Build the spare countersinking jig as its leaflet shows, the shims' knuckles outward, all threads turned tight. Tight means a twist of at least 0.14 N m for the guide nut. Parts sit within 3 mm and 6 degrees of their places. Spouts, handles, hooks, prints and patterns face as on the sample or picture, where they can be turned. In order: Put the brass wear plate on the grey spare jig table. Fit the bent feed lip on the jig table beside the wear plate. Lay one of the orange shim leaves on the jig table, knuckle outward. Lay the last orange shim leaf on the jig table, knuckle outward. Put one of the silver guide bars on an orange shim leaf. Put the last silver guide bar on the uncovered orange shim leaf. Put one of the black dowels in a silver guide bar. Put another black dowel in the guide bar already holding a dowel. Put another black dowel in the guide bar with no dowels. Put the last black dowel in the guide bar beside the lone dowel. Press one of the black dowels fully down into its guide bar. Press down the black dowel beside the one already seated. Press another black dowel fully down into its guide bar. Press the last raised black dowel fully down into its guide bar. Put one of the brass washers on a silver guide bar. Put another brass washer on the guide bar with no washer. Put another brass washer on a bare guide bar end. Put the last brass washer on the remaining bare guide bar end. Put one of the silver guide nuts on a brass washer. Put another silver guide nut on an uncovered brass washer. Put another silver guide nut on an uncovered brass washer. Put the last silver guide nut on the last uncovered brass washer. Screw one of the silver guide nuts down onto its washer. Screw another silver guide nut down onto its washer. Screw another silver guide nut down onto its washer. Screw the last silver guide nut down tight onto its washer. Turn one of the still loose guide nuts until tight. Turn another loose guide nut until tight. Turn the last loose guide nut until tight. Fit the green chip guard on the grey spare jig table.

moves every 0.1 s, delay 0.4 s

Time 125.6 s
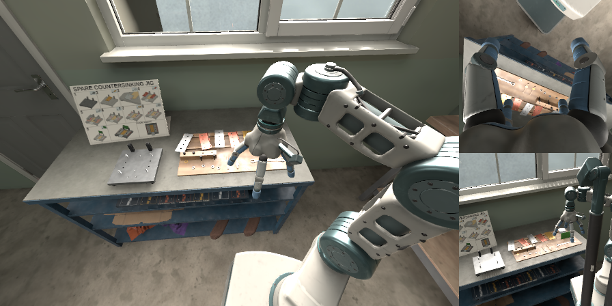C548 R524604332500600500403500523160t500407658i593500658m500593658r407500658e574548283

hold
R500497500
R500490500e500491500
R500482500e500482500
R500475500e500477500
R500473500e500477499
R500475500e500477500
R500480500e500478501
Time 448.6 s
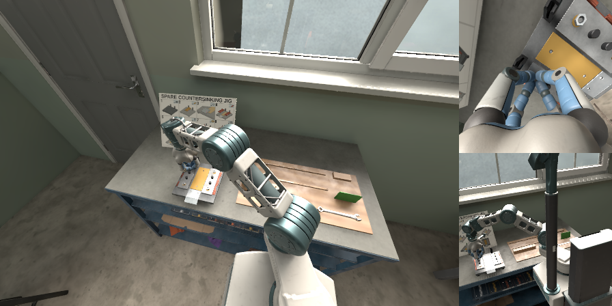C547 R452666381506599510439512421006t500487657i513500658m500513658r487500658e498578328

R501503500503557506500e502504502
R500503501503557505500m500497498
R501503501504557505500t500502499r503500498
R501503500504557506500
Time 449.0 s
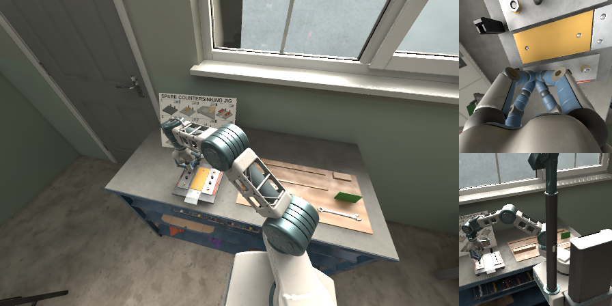C547 R452666381507599510402508481006t500487658i513500658m500513658r487500658e497578328

R501503500504556506500i497500498
R501503501503556506500m500497499r503500499
R501503501503557506500i496500498
R501503501504557506500
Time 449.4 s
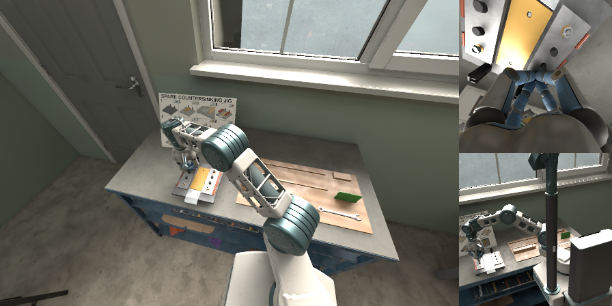C547 R452666381507599510419500559006t500487658i513500658m500513657r487500658e497579328

R501503501504557505500r503500499
R501503500504557505500
R501503501504557506500r503500499e501503502
R501503501504557506500
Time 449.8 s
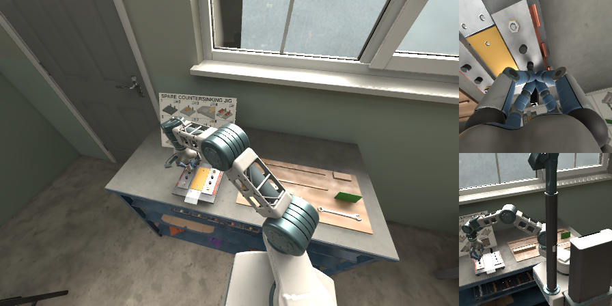C547 R452666381506599510487491599005t500488658i513500657m500512657r487500657e497578328

R501503501504557506500
R501503501504557506500
R501503500504557506500t500502499i496500498
R501503500503557506500r504500499
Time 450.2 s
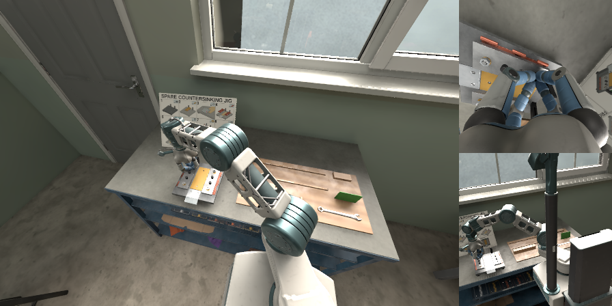C547 R452666381507599510564488576005t500488658i513500657m500512657r488500657e497578328

R501503501503557505500
R501503501503553505500i496500499
R501503501503534503500m500498500r503500499
R501503501501514501500
